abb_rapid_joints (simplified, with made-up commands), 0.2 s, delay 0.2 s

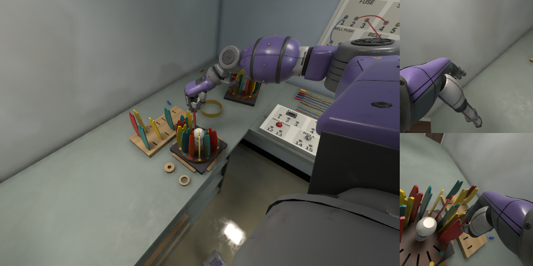R joints 87 78 -82 94 119 -45 -53, 475 -332 166, 7 9 -99, 62 78 12, 0, tips 15 41 123, 16 53 125, 7 45 62, -10 43 55. L joints 100 66 -46 119 76 -99 45, 447 271 412, 0 0 -100, -100 0 0, 96, tips 15 12 123, 21 -106 124, 4 -106 125, -13 -107 122. Torso joints 491. Base. Head -41 49. Camera 111 -50 560, 49 -42 -76, -65 -76 0
T_ROB_R: MoveAbsJ [86.7,77.8,-82.0,93.9,118.7,-45.1,-52.8], v10, fine, tool0;
T_ROB_R: g_MoveTo 0.0;
T_ROB_R: Set_thumb [15.2,40.6,123.4];
T_ROB_R: Set_index [16.4,53.0,125.1];
T_ROB_R: Set_middle [6.6,45.4,62.5];
T_ROB_R: Set_ring [-10.0,43.5,55.4];
T_ROB_L: MoveAbsJ [99.8,65.5,-45.9,118.7,75.7,-99.4,45.1], v10, fine, tool0;
T_ROB_L: g_MoveTo 96.0;
T_ROB_L: Set_thumb [15.1,12.0,123.1];
T_ROB_L: Set_index [21.1,-105.7,124.2];
T_ROB_L: Set_middle [4.0,-106.2,125.3];
T_ROB_L: Set_ring [-12.5,-106.9,121.5];
Set_torso [490.8];
Set_base [0.0,0.0,0.0];
Set_head [-40.7,49.4];

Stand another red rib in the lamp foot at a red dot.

T_ROB_R: MoveAbsJ [86.0,77.9,-82.0,93.8,119.3,-44.4,-53.5], v20, fine, tool0;
T_ROB_R: Set_thumb [16.7,45.7,121.3];
T_ROB_R: Set_index [17.4,46.6,122.6];
T_ROB_R: Set_middle [6.6,45.5,62.4];
T_ROB_R: Set_ring [-9.9,43.5,55.4];
T_ROB_L: MoveAbsJ [99.9,65.4,-45.9,118.7,75.7,-99.5,45.1], v10, fine, tool0;
Set_base [-0.1,-0.2,0.0];
